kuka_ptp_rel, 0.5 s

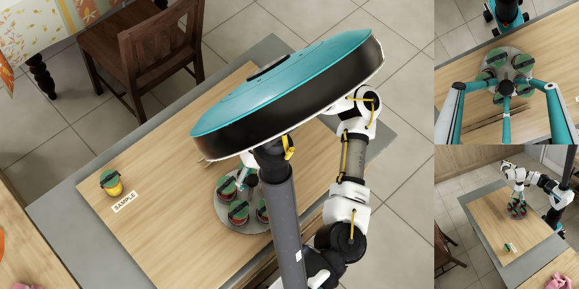R joints 124 57 -73 121 -65 110 -145, 409 -192 171, 0 1 -100, 82 58 0, 43, tips 0 -28 199, 24 14 199, -24 14 200. Torso joints 147. Base. Camera 35 276 1461, 36 -32 -88, -67 -74 0

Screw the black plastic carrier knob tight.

PTP_REL {A1 0.36, A2 0.22, A3 -0.67, A4 0.07, A5 0.02, A6 -0.30, A7 2.30}
GRIP(32.4)
SET_thumb({thumb_x 0.0, thumb_y 5.1, thumb_z 0.0})
SET_index({index_x -3.7, index_y -1.4, index_z 0.1})
SET_middle({middle_x 5.1, middle_y -3.4, middle_z 0.0})
